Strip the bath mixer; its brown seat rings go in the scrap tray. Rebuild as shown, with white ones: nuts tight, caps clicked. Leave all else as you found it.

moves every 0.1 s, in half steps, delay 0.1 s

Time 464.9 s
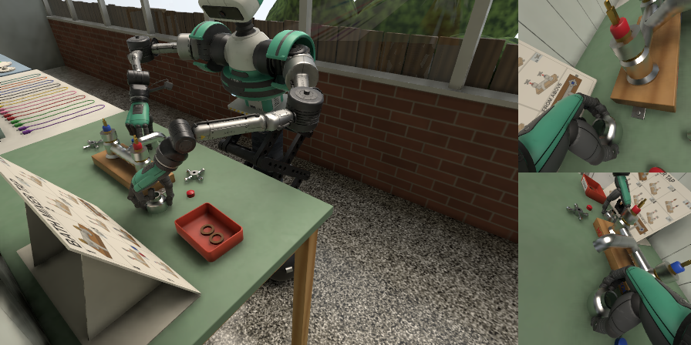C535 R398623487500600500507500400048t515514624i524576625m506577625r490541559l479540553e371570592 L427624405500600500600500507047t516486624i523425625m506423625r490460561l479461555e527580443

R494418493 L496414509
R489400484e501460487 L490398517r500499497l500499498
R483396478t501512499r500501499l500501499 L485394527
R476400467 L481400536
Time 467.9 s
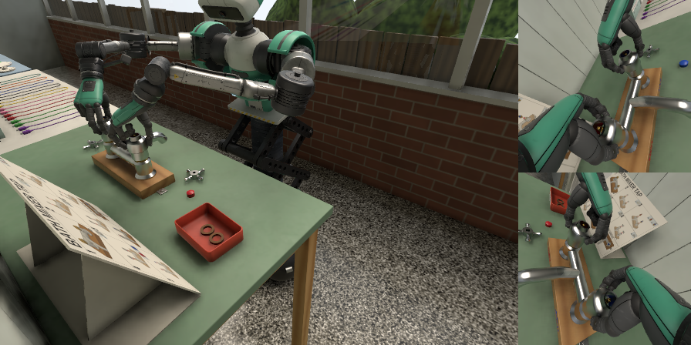C535 R380597461499600500507500400047t516514625i524576625m506577625r490543556l478542551e374561568 L412597434499600502600501507047t516486625i523425625m506423625r490458556l478458551e519569442

R502508501 L500510500t499488498i500505499m500507498r500499499
R500510500 L500510500
R500510500 L501510502
R500510500 L501510502
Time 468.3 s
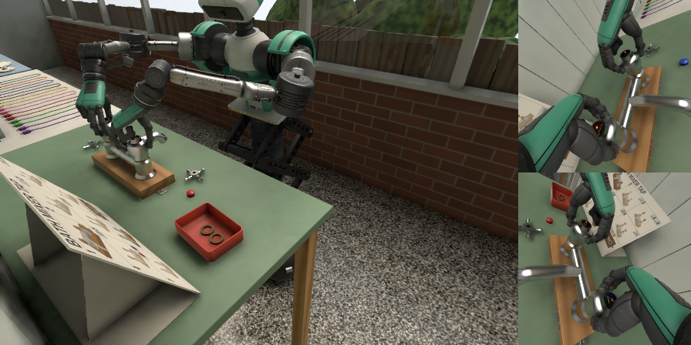C535 R380598461498600502507502400047t516514625i524576625m506577625r490543556l478542551e374562568 L412599434499600502600501507047t515486624i524425625m506424625r490457556l478458551e519570442

R501512502 L500510500
R501512502t500512498 L500508500
R501510502e499498504 L501508502t501487499i500504500
R500510500e501496502 L501508502
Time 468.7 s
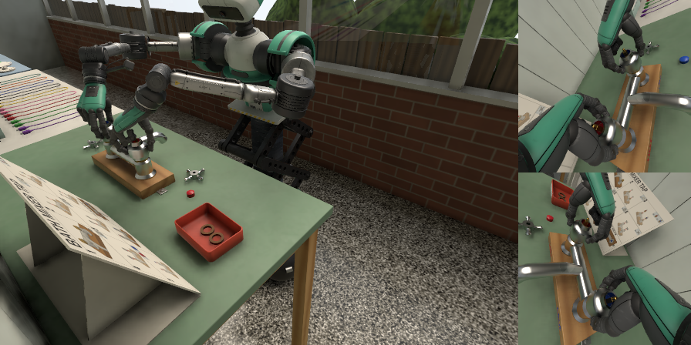C535 R380601461498600502507502400047t515514625i524576625m506577625r490543556l478542551e373562568 L412601434499600502600501507047t514487624i524425625m506424625r490457556l478458551e519571442

R500510500 L502510501
R502510499 L502508499
R502512501 L500512500
R500508500 L500508500
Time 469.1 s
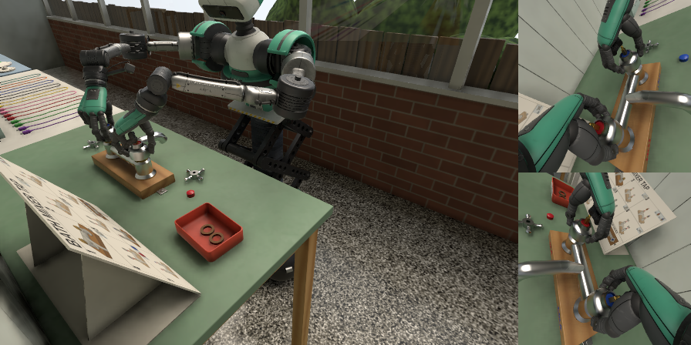C535 R380603461498600502507502400047t515514624i524576625m506577625r490543556l478542551e373563568 L413603434499600502600501507047t515486624i524425625m506423625r490457556l478458551e520572442

hold
hold
Lt502488498i499505499
hold
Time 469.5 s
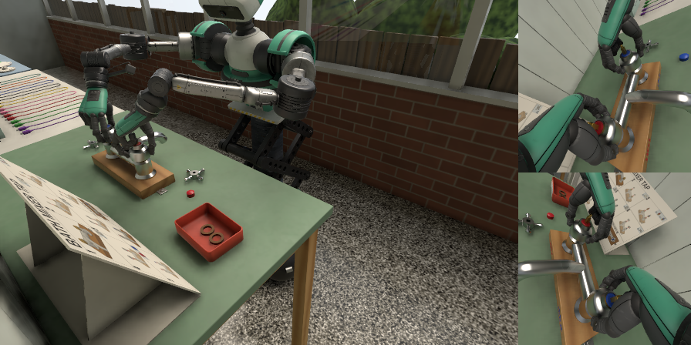C535 R380604461498600501507501400047t515514624i524576625m506577625r490543556l478542551e373563568 L412604434498600502600502507047t515486624i524425625m506423625r490457556l478458551e520572442

Rt500506500i499497500m500497500 Lt501494500i500502500m500504500
R500502500t500501500i500500501m500500501 L500502500t499500500i501500500m500500501
Rt500499500i500501500m500501500 L500500500t499501500i500499500m500499500
R500500500t500499500i500501500m500502500 Lt499501500i500498500m500498499
R501486502t500498500i500502499m500502499 L500486500t500502500i500498500m500498499
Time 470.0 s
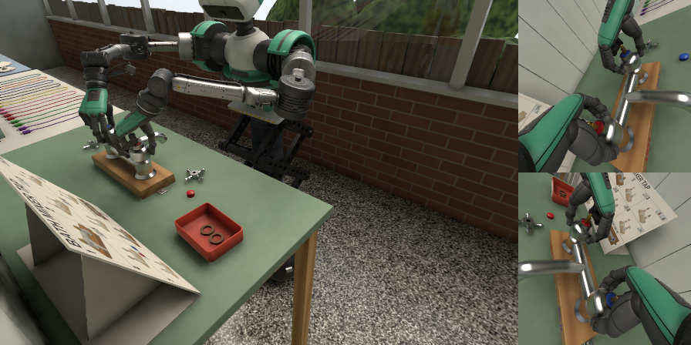C535 R380604461498600501507502400050t515513624i524578626m506578626r490543556l478542551e373563568 L412604434499600502600501507050t515488624i525424625m506422625r490457556l478458551e520572442

R501462502t500497500i500503500m500503500 L501462502t500503500i500497500m500497500
R500438500t500496500i500505500m500504500r500499504l501498502 L501438502t500504500i500493500m500495500r500500503l500501503
R500426500t500498500l500499503 L501426502t500502500i499494500r500501503
R500428500r500498507l501498505 L500428500t501500500r500502507l501502506e486464502
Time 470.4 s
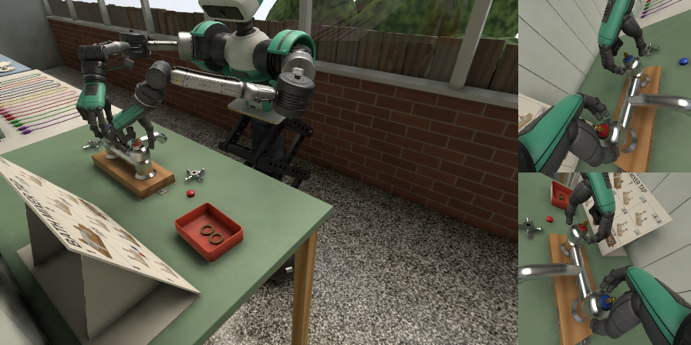C535 R380595461498600501507502400058t515509624i524582625m506582625r490542558l478541552e374560567 L412596434499600502600501507058t515491624i525418625m506418625r490458557l478459552e518568443

R502440499m500501500l500499503 L500440500t500499500r500501503l500501503
R500460500t500501500r500500503e505478496 L500462500r500500502l500500503
R500480500r500500502l500500502 L500480500r500500502l500500502
Rr500500502
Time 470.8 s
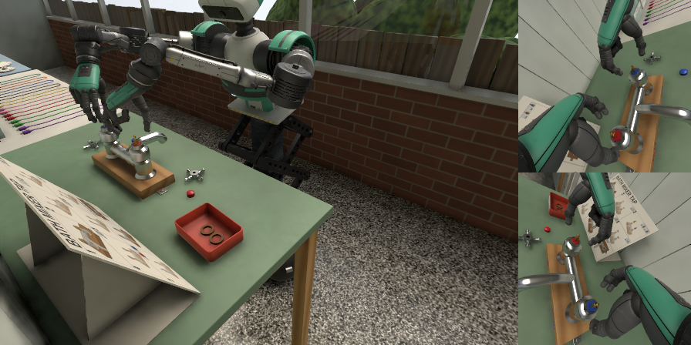C535 R380585461498600501507502400059t515509624i524583625m506584625r490541563l478540556e375555566 L412585434499600502600501507060t515491624i524416625m506416625r490459562l478460557e516564443

Lr500500502
Rr500500502l501500502 L500500500r500500502l501500501
Rt500499500i499502500m500499500 Lr500500502
Rt500495501i497507501m499488496l500500501
Rt500487501i495514501m499470480 Lr500501501l500501501
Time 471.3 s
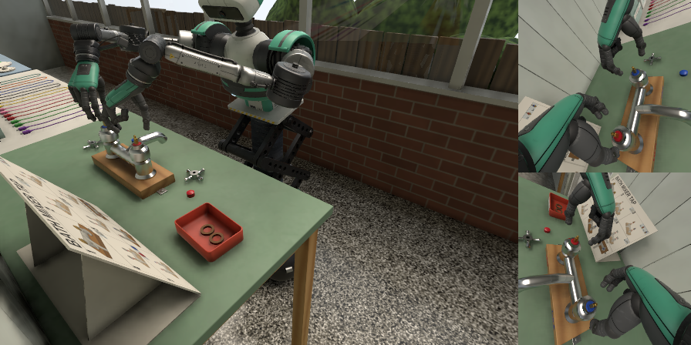C535 R380585461498600502507502400059t515509624i524584625m506583625r490541566l479540559e375555566 L412585434499600502600501507060t515491624i524416625m506416625r490459565l479460559e516564443

Rt500482499i494515500m499465462
Rt500484497i494514497m500474459r500499500
Ri498508498m500490474l501499501
Ri498504499m501497487
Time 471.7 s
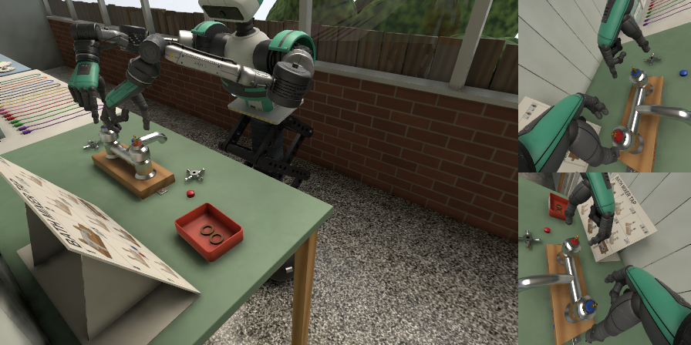C535 R380585461498600502507502400068t515491624i517602625m505544584r490540566l478540559e375555566 L412585434499600502600501507060t515491624i524416625m506416625r490460566l478461560e516564443

Rm501499494
Rt500499500m501500496
hold
Lt500502501i499496501m499506499
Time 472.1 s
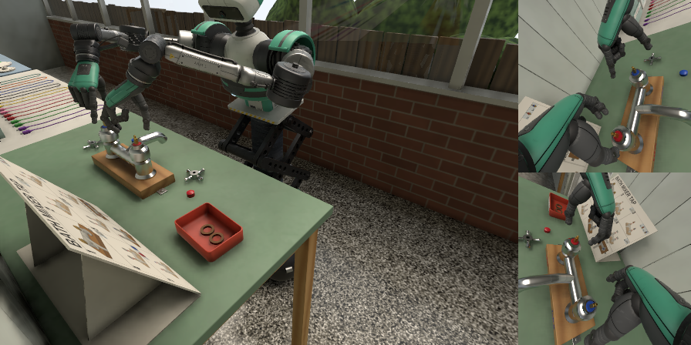C535 R380585461498600502507502400071t515487623i516604624m506543575r490540566l479539560e375555566 L412585434499600502600501507060t515491624i524416625m506416625r490460566l478461560e516564443

Lt500509501i496489501m498524488
Lt500517500i494483500m499536469
Lt500518498i494484497m501529460
Li495490497m501515468
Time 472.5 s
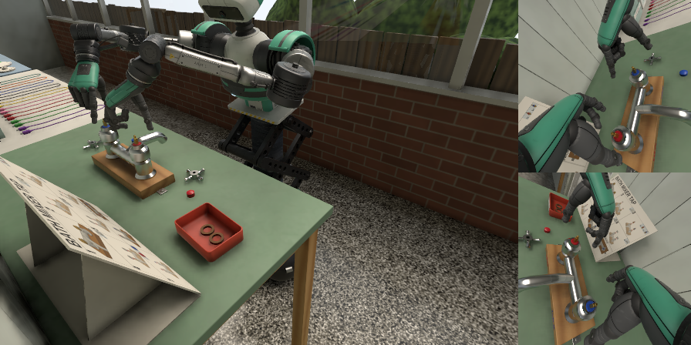C535 R380585461498600502507502400071t515487623i516604624m506544574r490540566l479539560e375555566 L412585434499600502600501507066t515507625i518399625m505452595r490460566l478461560e516564443

Lm501505484
Lm500502493
Lm500501494
hold
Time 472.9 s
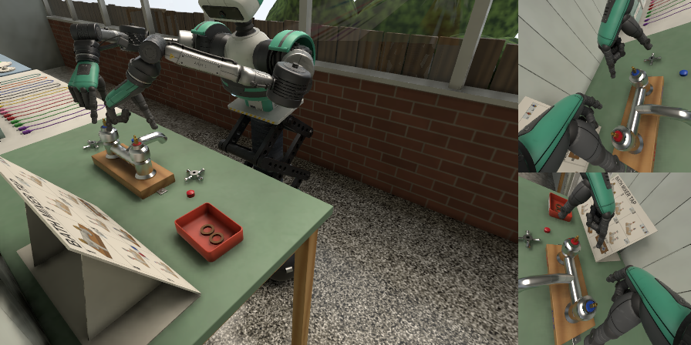C535 R380585461498600502507502400071t515487623i516604624m506544574r490540566l479539560e375555566 L412585434499600502600501507071t515512623i515395623m506456577r490460566l478461560e516564443

hold
hold
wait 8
R477506521t500505501i499499500 L530492504t500496501i500504501
R452514543t500512502i499494501 L563486509t500489501i500513502
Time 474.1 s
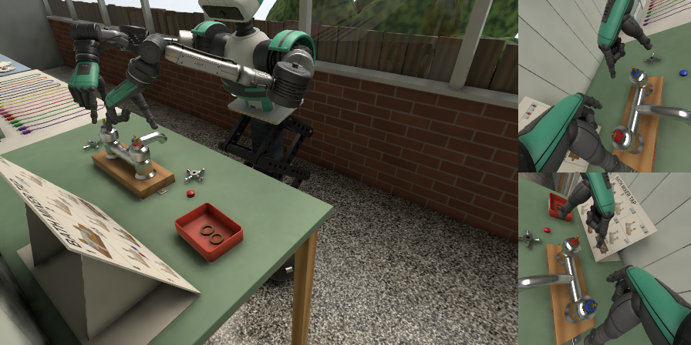C535 R378585462498600502507502400070t515488623i515603625m506544574r490540566l479539560e375556567 L414585434499600502600501507070t515511623i515396624m506457574r490460566l478461560e518564443

R430522561498500499500t500517502i499489501 L591492514t500484501i500518502
R423530567t500514501i500491500 L604508515t500487501i500515501
R419542568499498498500t500511500e489524563 L601536513499500498500t500488500i500512500
R421550566t500510499i500493499 L591562512t500488500i500511500
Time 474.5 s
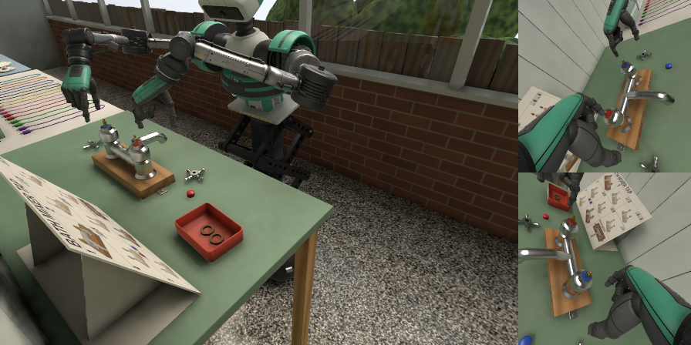C535 R363591475498600500508500400046t515506625i515590626m506544574r490540566l479539560e371561580 L433586437498600501600502507043t515494625i515415626m506457574r490460566l478461560e538567443

R426562562t500511500i500490500 L571584509499502498500t500489500i500504500e586522518
R433572556499500498500t500504500i500489500 L552598506499502498500t500496500i500505500
R444584547t500503500i500496500 L533606505t500498500
R456592537499500498500t500502500i500495500 L522606504499500498500t500498500
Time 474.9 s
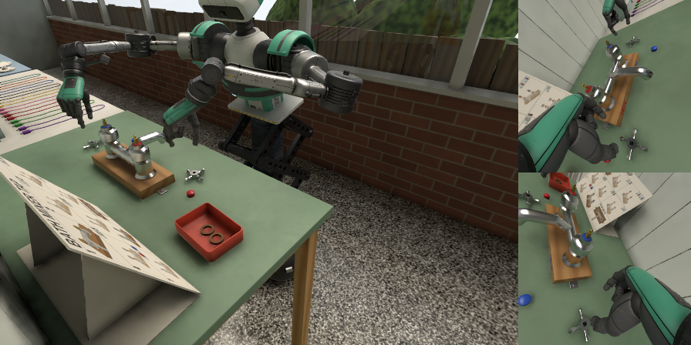C535 R349606487499600500508500400032t515514625i515580626m506544574r490540566l479539560e371567589 L445605438499600500600501507031t515485625i515423626m506457574r490460566l478461560e552572446

R473584522 L513590503499500498500t500497499i500504499m500500499
R486564510t501500500 L506566500t500499500i499501500m501500500
R497534503t501506499i501493499m500500498r500501498l500501498 L502536501t500499500
R501512502t500501500i500499500m499500500r500501500l500501500 Li500499500m500500501
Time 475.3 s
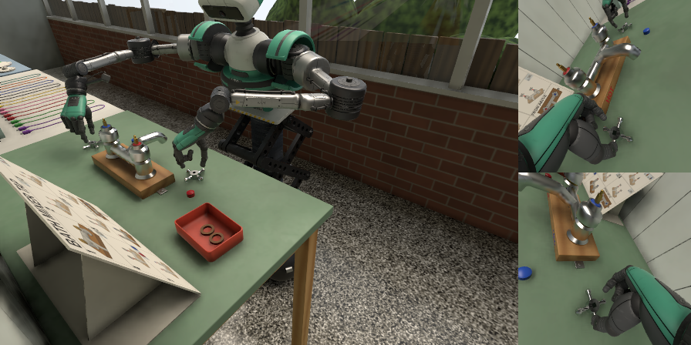C535 R345619490500600500508500400027t515517624i515575626m506544574r490540566l479539560e371572591 L446620439500600500600500506028t515483624i515424625m507457574r490460566l478461560e555576447

Ri500501500 L500500500
Rm500500501r500500501l500500501
R500500500 L500502500
R500512500 L500514500
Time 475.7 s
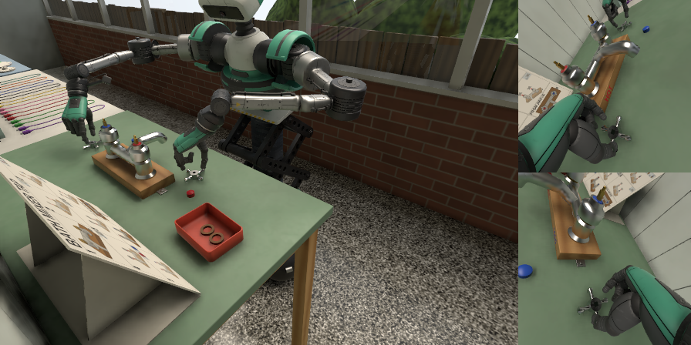C535 R345620490500600500508500400027t515517625i515576626m506543574r490541566l479540560e371573592 L446620439500600500600500507027t515483625i515424625m506457575r490460566l478461560e555576447

R501526502 L500526500499502498500
R501532502 L500532500
R500528500 L500528500
R500516500 L500518500
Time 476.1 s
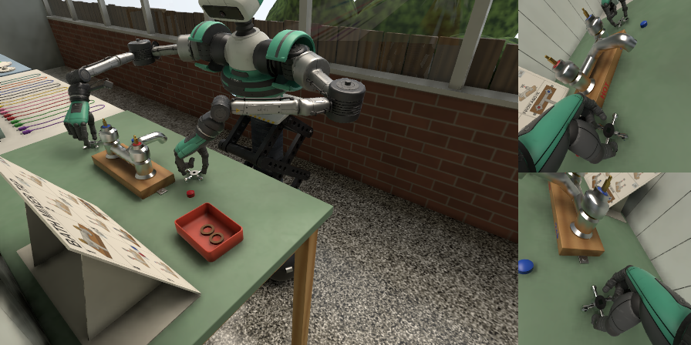C535 R345625490500600500508500400028t515517625i515576626m506543574r490541566l479539560e371574592 L446626438501600500600499506027t515483625i515424625m506457575r490460566l478461560e554578447

hold
R502500501
L501498502
Rt500504500i500497500 Lt500497500i500502500
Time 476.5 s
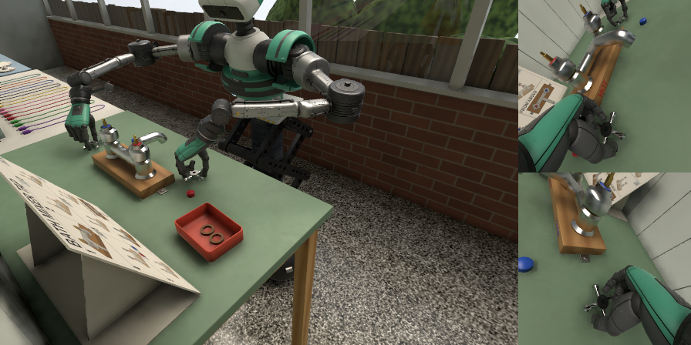C535 R345626490500600500508500400028t515517625i515576626m506543574r490541566l479539560e371575592 L446627439501600500600499506027t515483625i515424625m506457575r490460566l478461560e554578447

Rt500506500i500494500 Lt500495500i500504500
Lt500495500i500504500
Rt500505500i500494500 Lt500495500i500504500
Rt500505500i500494500 Lt500496500i500504500
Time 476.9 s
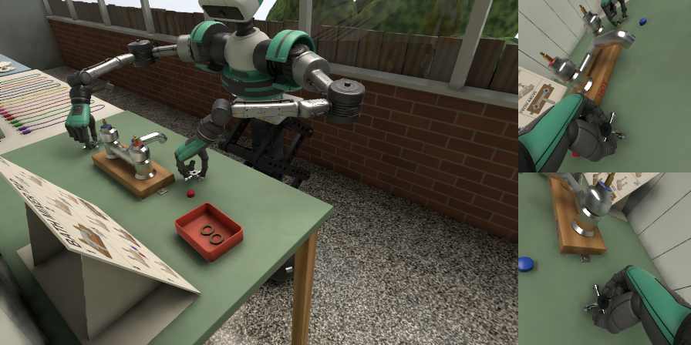C535 R345626490500600500508500400019t515523625i515570626m506543574r490541566l479539560e371575592 L446627439501600500600499506020t515477625i515428625m506457575r490460566l478461560e554578447

Ri500494500 Lt500496500i500504500
Rt500505500i500494500 Lt500495500i500504500
Rt500505500i500494500 Lt500495500i500504500
Rt500502499i500497499 Lt500495500i500504500
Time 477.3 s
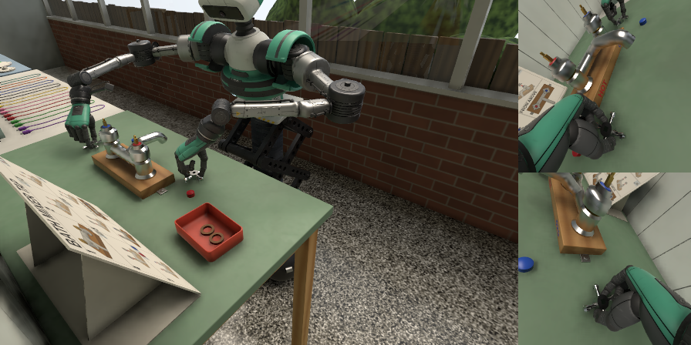C535 R345626490500600500508500400012t515527625i515565626m506543574r490541566l479539560e371575592 L446627439501600500600499506013t515472625i516432625m506457575r490460566l478461560e555578447

Rt500507498i501492498m500500499r500500499l500500499 Lt500500499i500504500
Rt501512497i502487496m500500497r500500497l500500497 Lt500496499i500503499m500500499
Rt501515496i502485495l501500497 Lt501491498i501508498m500500497r500499498l501499498
Rm500500497r500500497 Lt501485496i501512496r500500497
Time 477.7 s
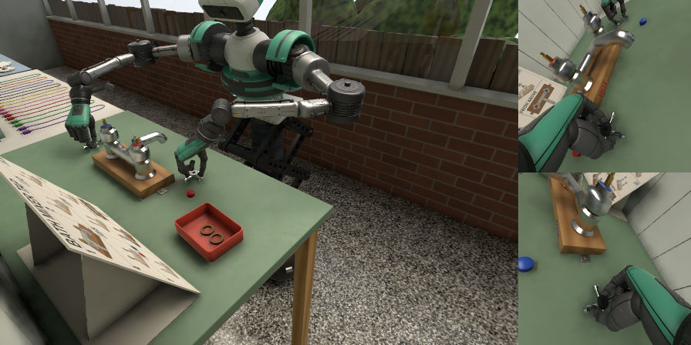C535 R345626490500600500508500400011t515527624i515563625m506544572r490541564l479540557e371575592 L446627439501600500600499506011t515471624i515434625m506457573r490460565l479461559e554578447

Rt501516495i502485495m500500497r500500497l501501498 Lt501485496m500500497r500500497l501499497
R500496500t501512497i502490497m500500497l500500498 L500496500i502514496m500500497r500500497
R500476500t501507499i501494499m500500497r500500497l500500498e498486501 L500478500t501490498i502509498m500500497r500500497l500500498
R501452498t501508498m500500497r500500497l500500498e498478501 L500456500t500494499i501505499m500500497r500500497l500500498e499482498
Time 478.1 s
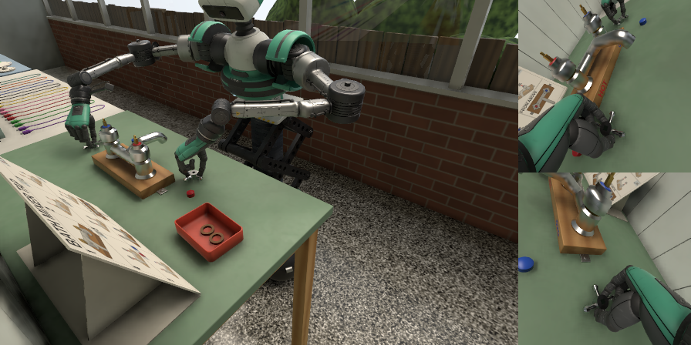C535 R345625490500600500508500400011t515528624i515564626m506544568r491540561l479540555e371574592 L446625438500600500600500506010t515470624i515434625m506457570r490460562l479460556e554578447

R505422496m500500497l500501498e499472496 L498432501501498502500m500500497r500500497l500500498
R510402493i501492498r499501498e500470492 L493412498m500500497r500499498l500499498
R519392484e500466484 L485402500500498500500l500499498
R528394475e499466475 L477400498500498500500
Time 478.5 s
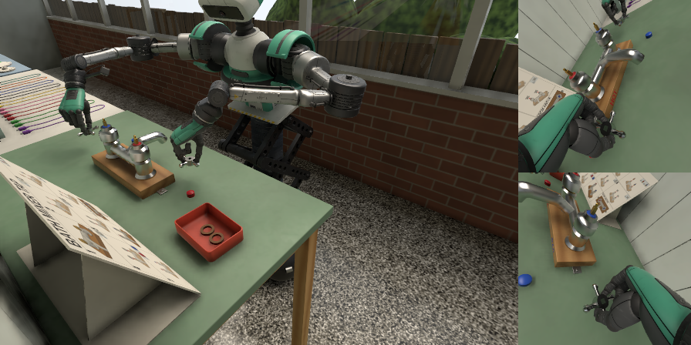C535 R347607488500600500508500400011t515528624i515564626m507544566r490541558l479541553e371568590 L445609438500600500600500507011t515471625i515434625m506456566r490459559l478459553e553573446

R540400464e501464466 L465402495500498500500m500499499r500499499
R550410457e503462458 L454408492500496500500
R562422447 L440416492
R571440441 L428430489500498500500
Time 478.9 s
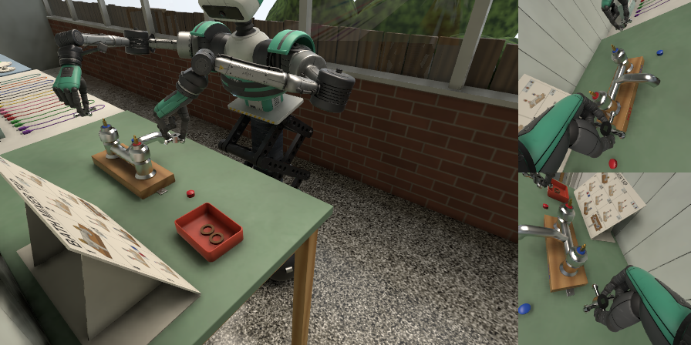C535 R357588480500600500508500400011t515528624i515564626m507544566r490541558l479541553e371560583 L436590437500600500600500509011t515471625i515434625m506456565r490458558l478459553e541567443

R579460432499500498500 L415450486500498500500
R580474430 L407468486t501492498i501508498
R577492435e513486449 L414492489498498501500t501491497i501509498m500500499r500499499l500499499
R566504446e512486455 L431506490t501489497i501510497m500500498
